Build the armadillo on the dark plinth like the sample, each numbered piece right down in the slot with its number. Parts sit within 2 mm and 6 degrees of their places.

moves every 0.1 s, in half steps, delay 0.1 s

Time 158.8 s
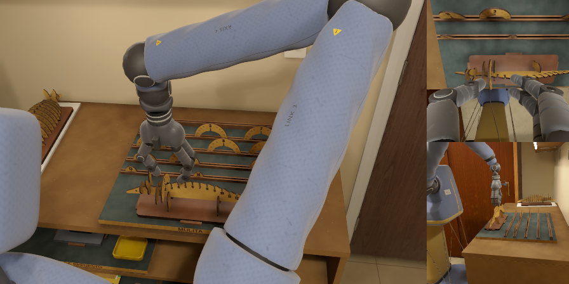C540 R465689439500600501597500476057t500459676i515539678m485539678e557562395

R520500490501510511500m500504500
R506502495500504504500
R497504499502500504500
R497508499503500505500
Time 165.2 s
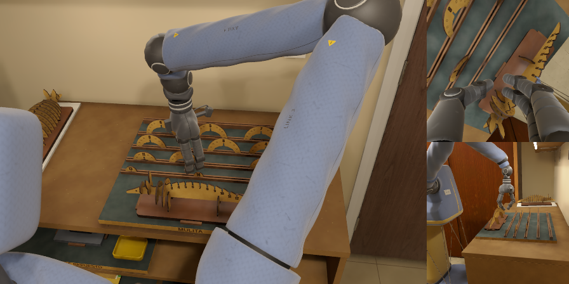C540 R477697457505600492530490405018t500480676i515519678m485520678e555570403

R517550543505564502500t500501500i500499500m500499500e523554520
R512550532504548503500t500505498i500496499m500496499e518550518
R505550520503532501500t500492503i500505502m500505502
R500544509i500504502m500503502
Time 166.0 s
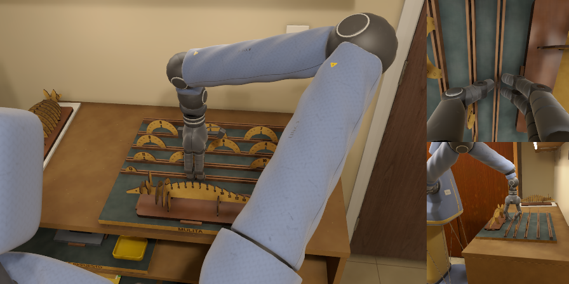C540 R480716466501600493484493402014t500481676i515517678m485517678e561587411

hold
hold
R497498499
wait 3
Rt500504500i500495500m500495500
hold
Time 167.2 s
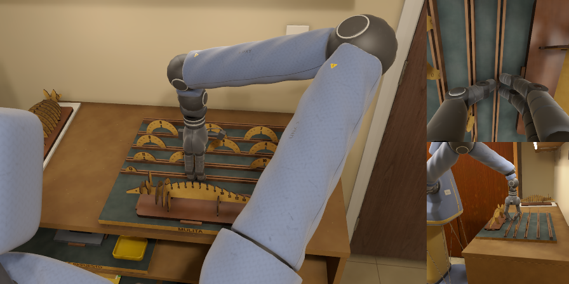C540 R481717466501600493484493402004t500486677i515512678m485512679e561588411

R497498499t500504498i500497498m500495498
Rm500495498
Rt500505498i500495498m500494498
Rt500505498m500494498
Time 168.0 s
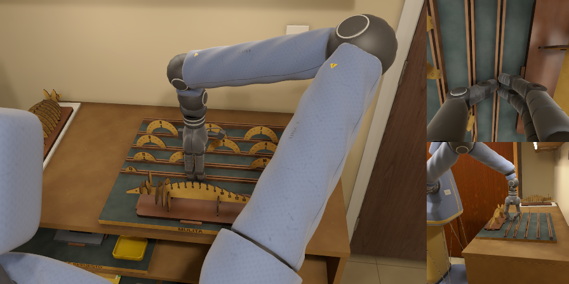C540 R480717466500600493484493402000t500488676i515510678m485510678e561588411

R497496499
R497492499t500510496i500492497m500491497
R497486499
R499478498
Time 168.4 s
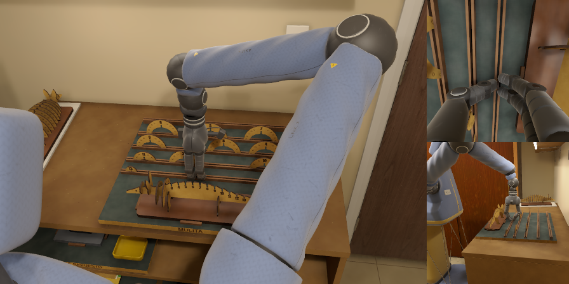C540 R480716466500600493484493402000t500488676i515509678m485510678e561588411

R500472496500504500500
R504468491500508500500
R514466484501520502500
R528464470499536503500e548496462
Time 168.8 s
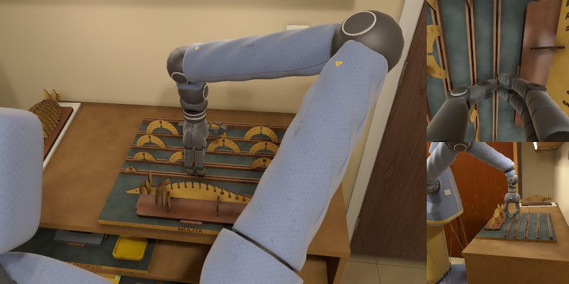C540 R481711465500600493479493402000t500488676i515509678m485510678e562586409

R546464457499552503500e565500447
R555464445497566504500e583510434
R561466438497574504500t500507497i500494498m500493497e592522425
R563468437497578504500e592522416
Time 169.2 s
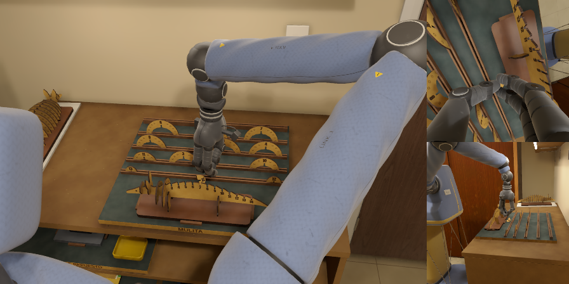C540 R492703455494600494441492420000t500493674i515506676m485505677e576585397

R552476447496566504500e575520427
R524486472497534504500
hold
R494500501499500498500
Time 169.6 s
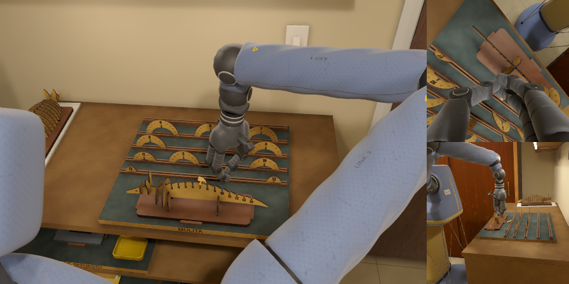C540 R501699447489599496416489447000t500494674i515505677m485505677e591589383

R497498499t500504499i500497499m500496499
Rt500498501i500501500m500501500
Rt500498501i500502500
R496498497t500492501i500508501m500507501
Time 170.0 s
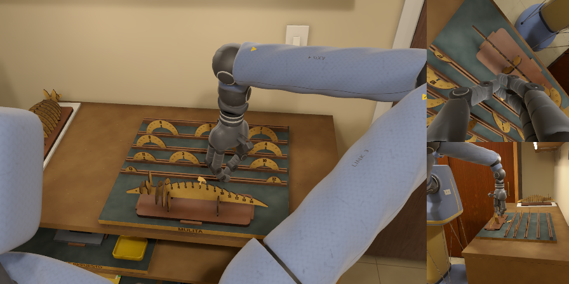C540 R501700447490599496416489447000t500492675i515506677m485506677e591589383

Rt500483501i500517501m500517501
Rt500478501i500522501m500523501
hold
Ri500510500
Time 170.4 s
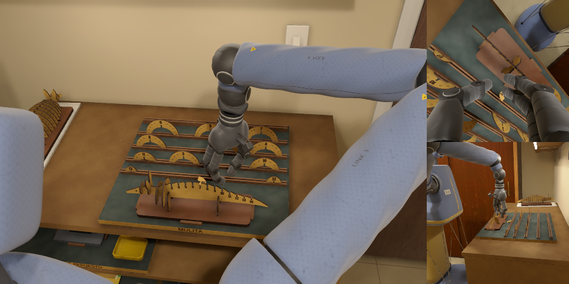C540 R500700447490599496416489447028t500473676i515524678m485524678e591589383

Rm500504500
hold
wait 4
R497492499500502500500
R494486501500506500500
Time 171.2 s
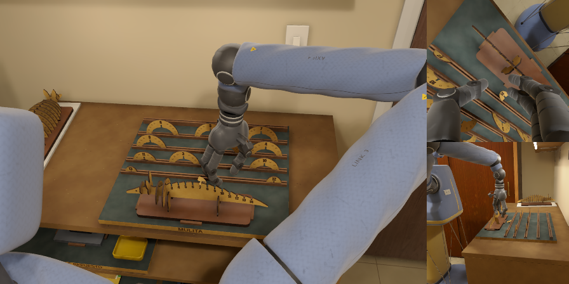C540 R500700447490599496416489447039t500468676i515530678m485530678e591589383

R480482510501524497500
R467482519499544494500
R452482529497562490500e449472541
R443482533499572489500e429448542
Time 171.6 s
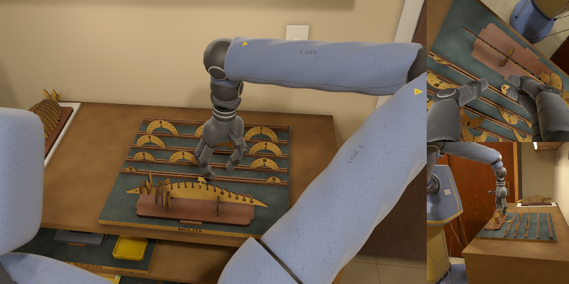C540 R496696450492600497406492468039t500468676i515530678m485530678e588587386

R443482533499574489500e430458544
R448486530500572491500e440480546
R462490523501552493500e457492535
R479492511500530496500e470484515
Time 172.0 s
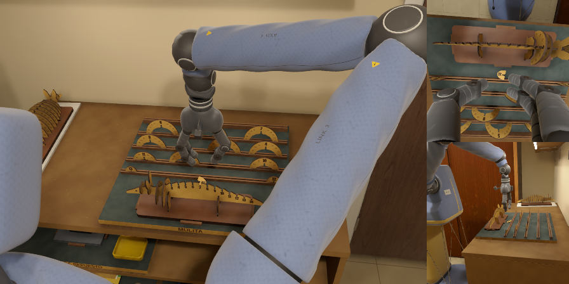C540 R485694458499600499402500521039t500468676i515530678m485530678e572578396

R490494503500514500500e486486503
Re497496499
hold
hold
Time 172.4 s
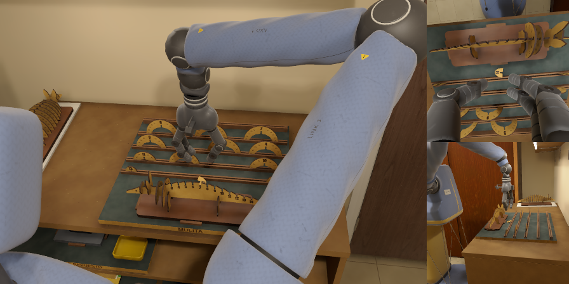C540 R483693459500600499405501530039t500468676i515530678m485530678e568575398

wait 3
Rt500497501i500503501m500503501
Rt500482505i500517504m500517504
Rt500466506i500535505m500536505
Rt500452501i500550500m500551500
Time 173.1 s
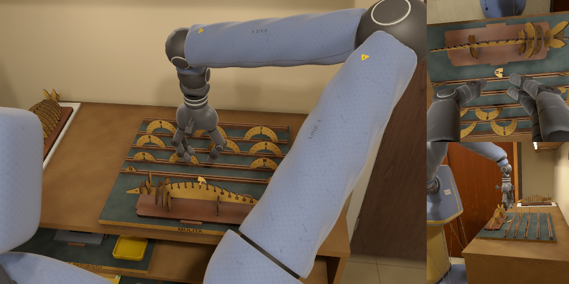C540 R483693459500600499404500529050t500463678i515536680m485535680e568575398

Rt500460496i500538497m500538496
Ri500526495m500525494
Rt500486495
hold
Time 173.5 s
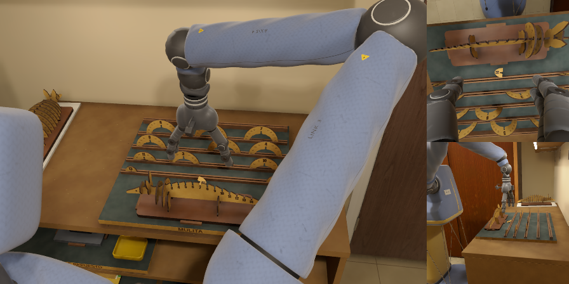C540 R483693459500600499404500529149t500414679i515585680m485585680e568575398

Rt500496499
Rt500509500i500492499m500492500
R497496499502498499500t500513500i500488499m500488500
R497496499502494499500t500512500i500490499m500489500
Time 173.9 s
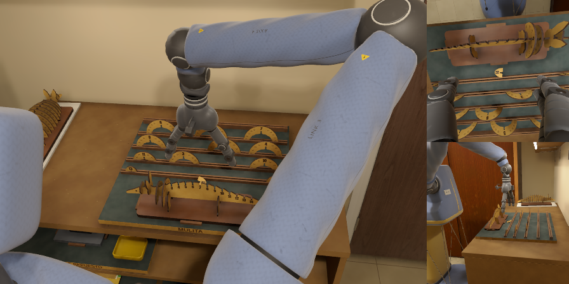C540 R483693459500600499404500529152t500409677i515588679m485588678e568575398

R496498497500488500500t500509499i500489499m500489499
R497498499499480498500t500507500i500488500m500489500
R497498499499470498500t500506500i500488500m500489500
R497498499500456500500t500506500i500487500m500488500
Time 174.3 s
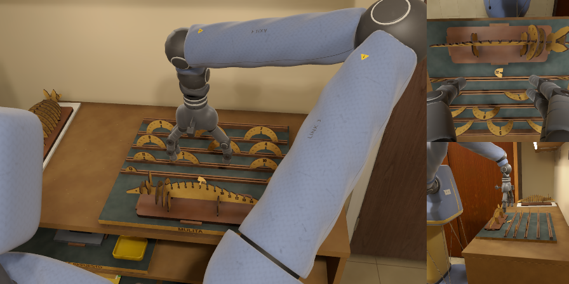C540 R483693459501600499402501520125t500424677i515571678m485571678e567575398

R498498496500444500500t500507500i500488500m500488500e498492496
R499498498500434500500t500508500i500488500m500488500
R496496500502424499500t500509500i500488500m500488500
R496496500502416499500t500509500i500488497m500488498e489486496
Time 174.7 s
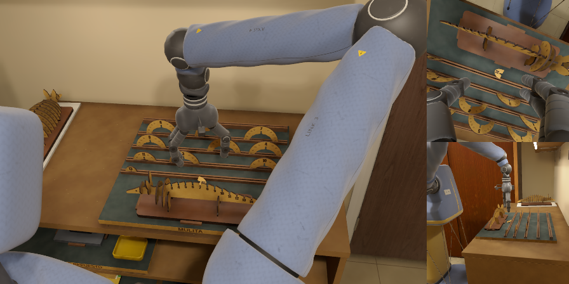C540 R483693459501600499402501480102t500432677i515557678m485557678e566573397

R497496499499412498500t500509500i500488492m500488493
R497498499499410498500t500510500i500487485m500488487e488482495
R497498499500410500500t500510500i500488486m500488485
R497496499502410499500t500510498i500489491m500489489e492484493
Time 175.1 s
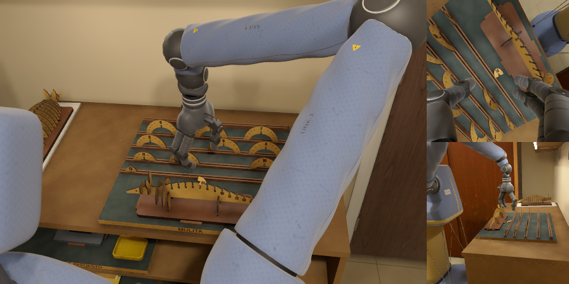C540 R483693459502600499434501425074t500444677i515539669m485540671e563569396

R497496499502410499500t500512490i500497496m500491495
R496498497499408498500t500512485i500498499m500498498e488484495
R497498499499410498500t500512485i500497500m500497500
R497496499500410500500t500510491m500498500e492484493
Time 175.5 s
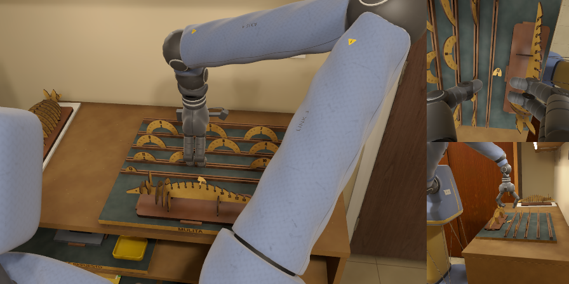C540 R483693459502600500497500400048t500460668i515531660m485529660e561565395

R497498499500410500500t500507496i500497500
R497498499502410499500t500497504i500498499m500498499e490484494
R497498499502410499500t500502501i500493497m500493497
R497496499500414500500t500500499i500500499m500501500e506504499
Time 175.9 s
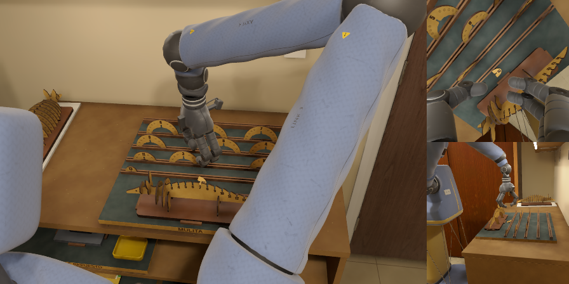C540 R483693460501600501560500420037t500468660i515528660m485527660e558561393

R497498499500422500500i500502501m500502501e516520505
R500500500502430499500t500502498
R497504499504440498500e506508504
R495512498505452497500t500502500e517526512
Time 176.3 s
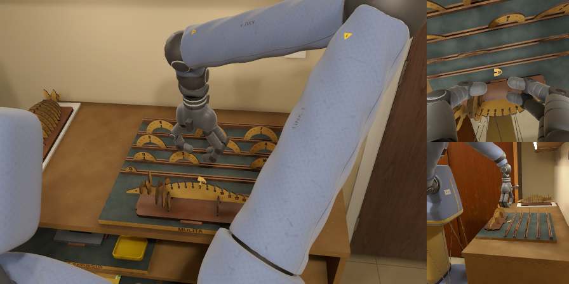C540 R483693460500600502595500467036t500469659i515527660m485527660e560561393

R496524496509466496500e525538514
R498536496513478496500e519532511
R498544496518486496500e513524509
R498546496521492496500e508522512
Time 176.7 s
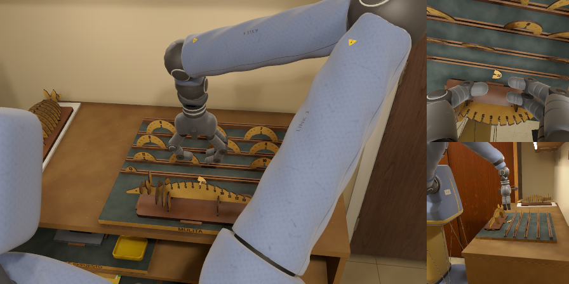C540 R483699460502600508600499495034t500471659i515528660m485527660e562566395

R498548496521498496500
R498548496521500496500
R498548496519500497500
R497544495519500497500e520554526
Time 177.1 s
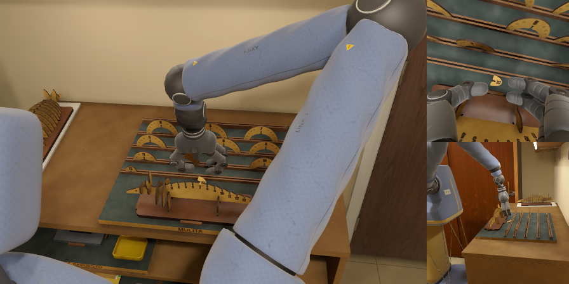C540 R483710460504597523600496498034t500471659i515528660m485527660e563571398

R496536496516500496500e522560527
R498526496510500497500e515540517
R496514497506500499500e504518507
hold
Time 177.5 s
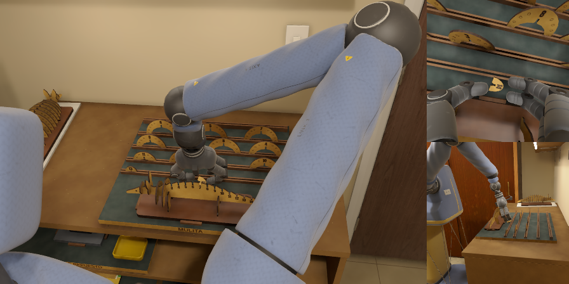C540 R483718460506594533600494498034t500471659i515528660m485527660e565580403

R497498499502500499500
hold
R499498498
hold
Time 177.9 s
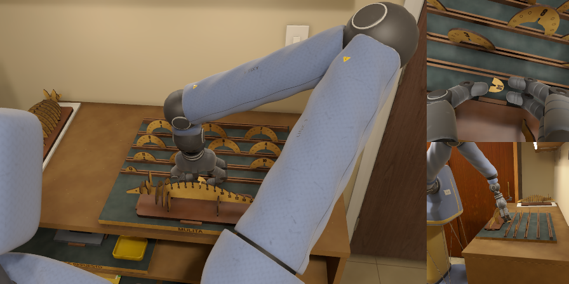C540 R483719460506594534600494498034t500471659i515528660m485527660e565580403

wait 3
R497500499
R497504499
R497506499498500501500
R498506501
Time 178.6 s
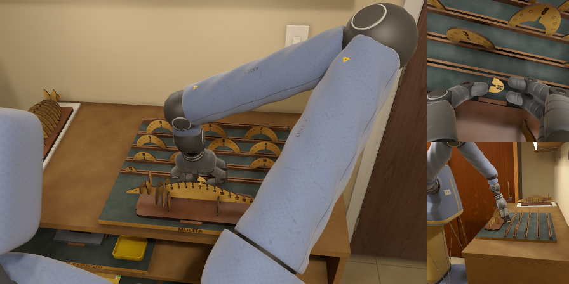C540 R483720460506594534600494498034t500471659i515528660m485527660e565580404

R498506501
R498506501
hold
R497502499
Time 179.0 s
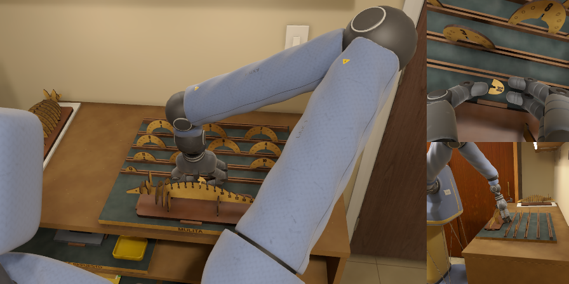C540 R483721460506594534600495498034t500471659i515528660m485527660e565582404

R497502499
R498502501
R498502501
R498502501
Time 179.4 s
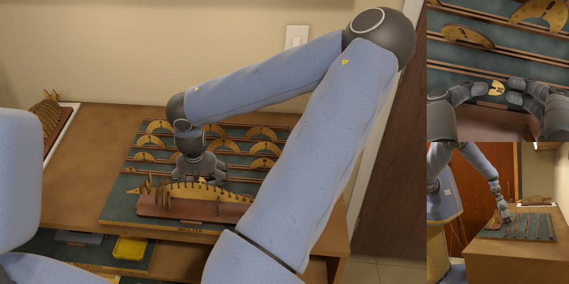C540 R483722461506594534600495498034t500471659i515527660m485527660e565583405

R497498499
hold
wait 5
Rt500505500i500496501m500495500
hold
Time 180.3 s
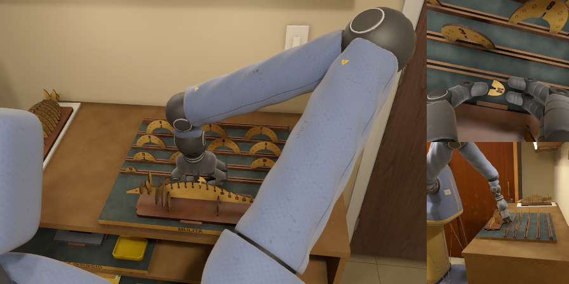C540 R483722461506594534600495498034t500471659i515527660m485527660e565583405

Ri500495500m500495500
R496498497t500503500i500495500m500495500
Ri500495500m500495500
Rt500503500i500495500m500495500
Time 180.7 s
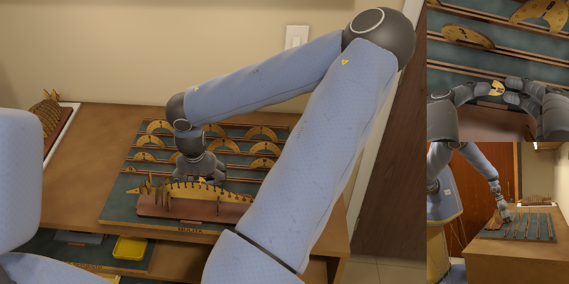C540 R483722461506594534600495498022t500476659i515522660m485521660e565583405

Rt500503500i500495500m500495500
R497498499t500499500i500495500m500500499
Ri500495500m500500499
Ri500495500
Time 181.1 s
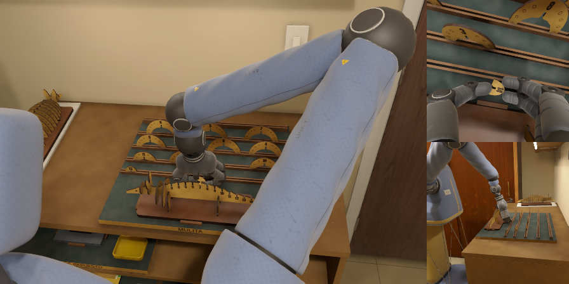C540 R483722461506594534600495498018t500477659i515516660m485520660e565583405

Ri500495500
Ri500495500
Ri500495500
Rt500503499i500500499m500499500
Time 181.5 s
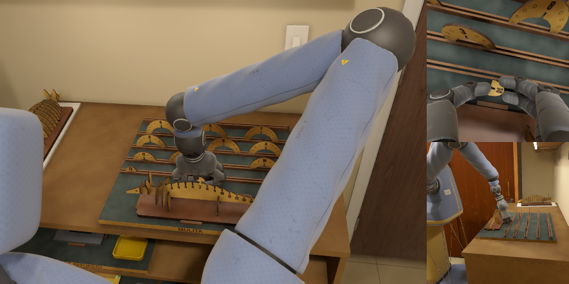C540 R483722461506594534600495498016t500476659i515510660m485520660e565583405

Rt500506498i500499499m500497499
Rt500506500i500498500m500496500
R497498499t500506501m500496501
Rt500505501m500496501
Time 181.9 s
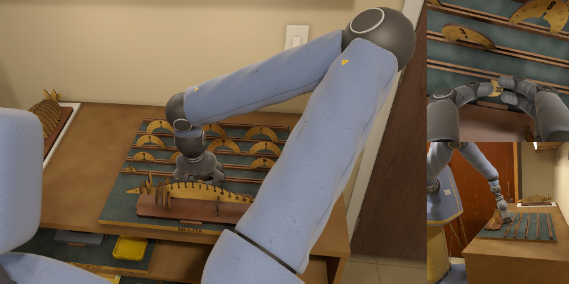C540 R483722461506594534600495498008t500482658i515508660m485517660e565583405

Rt500505500m500501500
Rt500505500m500501500
Rt500505500
Rt500504500
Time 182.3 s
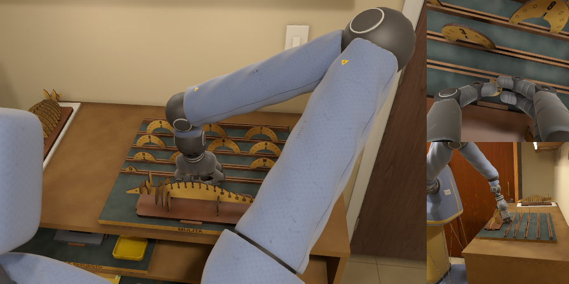C540 R483722461506594534600495498001t500488659i515507660m485516660e565583405

R499498498t500500499i500499500m500499500
Rt500500499m500497500
Rt500500499i500498499
Rt500501499m500498499
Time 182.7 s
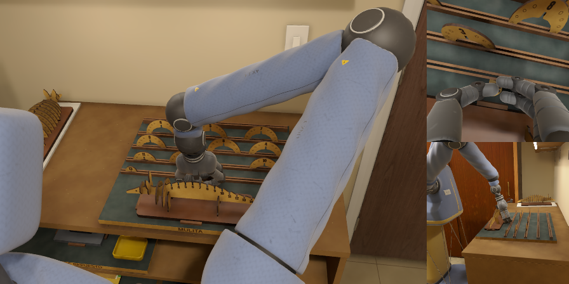C540 R483722461506594534600495498000t500490658i515506660m485515660e565583405

Rt500502499m500498499
R497500499i500498499
hold
Rm500499500
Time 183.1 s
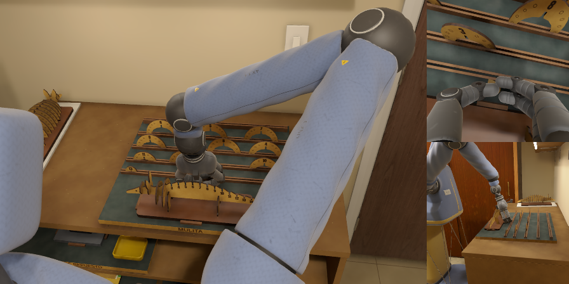C540 R483723461506594534600495498000t500491657i515505659m485512659e565583405

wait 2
R497492499i500499500
R497488499t500494501i500507501m500505501
R496482497496502502500t500483502i500514500m500515501
R496476496490504503500t500477502i500526501m500519501
R496478496480508505500t500481502i500521501m500515501
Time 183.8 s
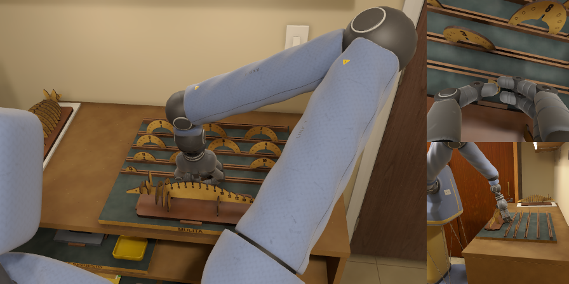C540 R483721461505594533600495497007t500484658i515511659m485517660e565582404

R493484495470512506500i500514501
R492492493466514508500i500506500
R490496494468514507500
R495496494476510505500t500500499
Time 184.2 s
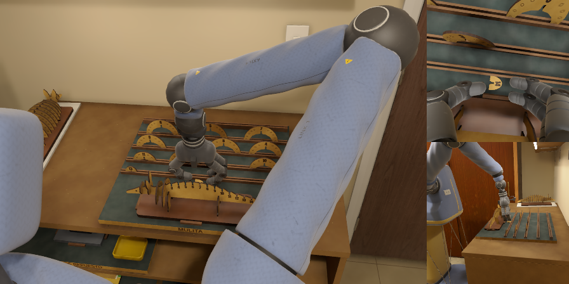C540 R481718459503599514599499490043t500466660i515531660m485532660e565582404

R496496496484506504500e495506507
hold
hold
hold
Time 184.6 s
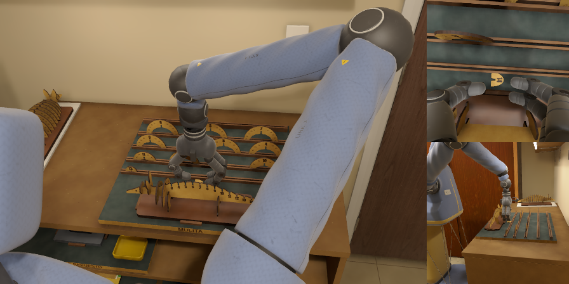C540 R481718458500600501599500485044t500466659i515532660m485532660e564583405

hold
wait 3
R499500498498500496500
R500502500498500492500
R499506503497500486500
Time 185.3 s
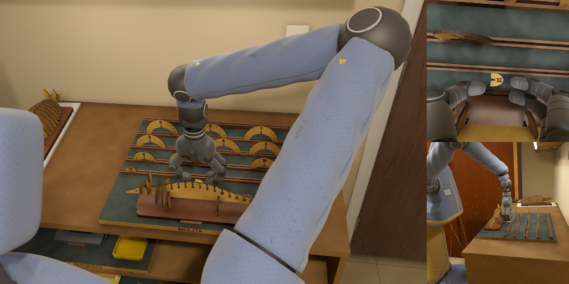C540 R481718458502600500599498485044t500466659i515532660m485532660e563583406

R499508503496502479500
R502510504497502477500
R502510504497500477500
R501508502498500483500
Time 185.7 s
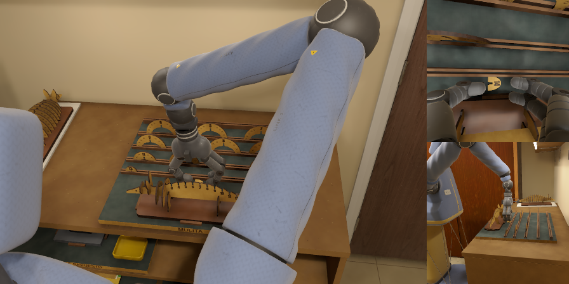C540 R482720459516599498597484484044t500466659i515532660m485532660e552581412

R500504500499500489500
R499500498499500494500
hold
hold
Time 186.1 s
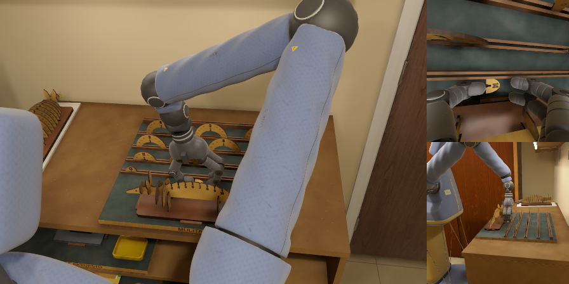C540 R483721459523597496596477484044t500466659i515532660m485532660e544580416

hold
R499498498
R499502498
hold
R497502499
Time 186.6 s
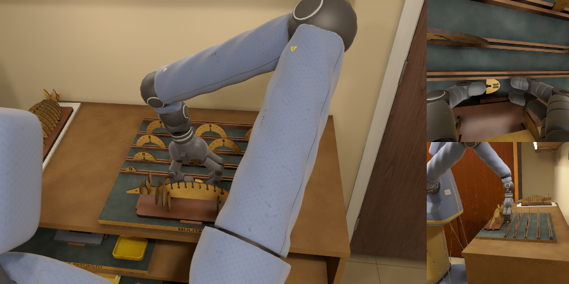C540 R483722460523597496596477484044t500466659i515532660m485532660e544580417

R499498498
hold
hold
hold
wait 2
